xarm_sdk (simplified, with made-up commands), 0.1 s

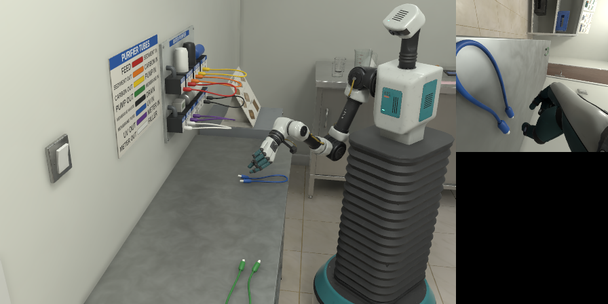R 557 -275 885, 67 -42 -61, 53 85 0, 17, tips 15 25 124, 15 70 126, 6 44 74, -10 40 66, -21 39 59. Base. Camera 1634 957 1668, -56 -72 -40, -79 61 0
arm.set_servo_cartesian([557.4, -274.9, 884.5, -179.9, 52.5, 148.1])
arm.set_gripper_position(148)
arm.move_thumb(15.0, 24.8, 124.0)
arm.move_index(14.8, 69.6, 125.6)
arm.move_middle(5.9, 43.5, 74.2)
arm.move_ring(-10.0, 40.2, 65.9)
arm.move_little(-21.5, 39.2, 59.2)
base.move(0.0, 0.0, 0.0)

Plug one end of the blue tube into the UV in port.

arm.set_servo_cartesian([560.0, -276.7, 873.8, -180.0, 52.5, 148.0])
arm.set_gripper_position(143)
arm.move_thumb(15.3, 25.6, 123.3)
arm.move_index(14.6, 69.1, 125.6)
arm.move_middle(5.7, 43.9, 74.4)
arm.move_ring(-10.1, 39.8, 66.2)
arm.move_little(-20.7, 38.8, 59.2)
